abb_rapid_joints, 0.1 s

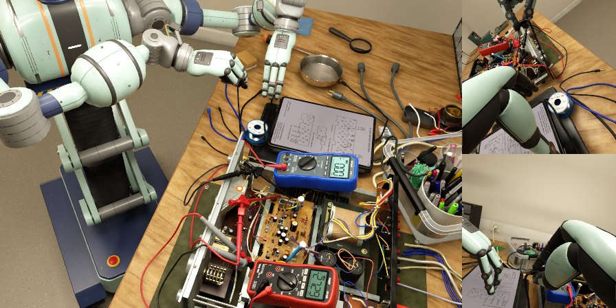R joints 99 -5 -85 105 -152 59 -79, 409 319 252, 19 64 -75, 71 44 55, 0, tips 9 36 124, 17 52 124, 6 45 62, -10 43 55. L joints -12 66 51 118 101 -98 -24, 353 454 162, 2 2 -100, -72 69 0, 96, tips 15 12 123, 21 -106 124, 4 -106 125, -13 -107 122. Torso joints 258. Camera 1066 -112 879, -55 35 -75, 49 87 5
T_ROB_R: MoveAbsJ [99.1,-5.3,-84.8,104.5,-151.5,59.2,-79.3], vmax, fine, tool0;
T_ROB_R: g_MoveTo 0.0;
T_ROB_R: Set_thumb [9.3,36.3,123.9];
T_ROB_R: Set_index [16.7,52.0,124.5];
T_ROB_R: Set_middle [6.2,44.9,62.3];
T_ROB_R: Set_ring [-10.3,43.0,55.4];
T_ROB_L: MoveAbsJ [-12.3,66.5,51.0,118.3,100.9,-98.5,-24.1], vmax, fine, tool0;
T_ROB_L: g_MoveTo 96.0;
T_ROB_L: Set_thumb [15.5,12.2,122.8];
T_ROB_L: Set_index [21.1,-106.0,124.1];
T_ROB_L: Set_middle [4.0,-106.0,125.4];
T_ROB_L: Set_ring [-12.7,-107.1,121.7];
Set_torso [258.2];

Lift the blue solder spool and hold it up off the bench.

T_ROB_R: MoveAbsJ [107.1,-4.5,-84.0,105.9,-143.3,62.4,-69.6], vmax, fine, tool0;
T_ROB_R: Set_thumb [20.3,66.2,110.9];
T_ROB_R: Set_index [21.7,28.0,111.5];
T_ROB_R: Set_middle [6.2,44.9,63.0];
T_ROB_R: Set_ring [-10.4,43.0,55.3];
T_ROB_L: MoveAbsJ [-13.0,65.3,51.2,119.4,101.0,-98.8,-23.3], vmax, fine, tool0;
T_ROB_L: Set_index [21.1,-105.5,124.3];
T_ROB_L: Set_middle [4.1,-106.2,125.4];
T_ROB_L: Set_ring [-12.7,-106.2,121.7];
